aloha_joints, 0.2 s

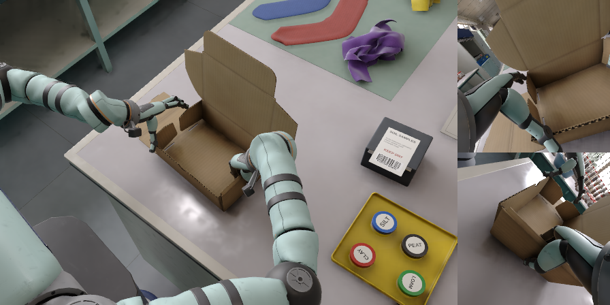R joints 70 44 -65 84 114 -73 -20, 509 -84 22, -1 -14 -99, 3 99 -14, 10, tips 12 27 103, 17 49 104, 5 50 104. L joints 46 56 -52 129 48 -90 123, 474 133 67, 19 -34 -92, -97 -23 -11, 81, tips 15 32 89, 18 -111 90, 4 -111 91. Torso joints 250. Base. Camera 140 -480 924, 37 44 -82, 71 -70 -6
[0.806, 0.975, -0.909, 2.246, 0.835, -1.567, 2.155, 1.00, 0.015, 0.032, 0.089, 0.018, -0.111, 0.090, 0.004, -0.111, 0.091, 1.214, 0.759, -1.140, 1.470, 1.991, -1.269, -0.355, 0.12, 0.012, 0.027, 0.103, 0.017, 0.049, 0.104, 0.005, 0.050, 0.104, 0.250, 0.000, 0.000, 0.000]

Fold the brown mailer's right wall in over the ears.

[0.792, 0.967, -0.916, 2.229, 0.802, -1.540, 2.146, 1.00, 0.013, 0.031, 0.090, 0.018, -0.111, 0.090, 0.004, -0.111, 0.091, 1.217, 0.754, -1.143, 1.461, 1.993, -1.275, -0.354, 0.00, 0.015, 0.061, 0.084, 0.017, 0.029, 0.093, 0.004, 0.038, 0.097, 0.250, 0.000, 0.000, 0.000]
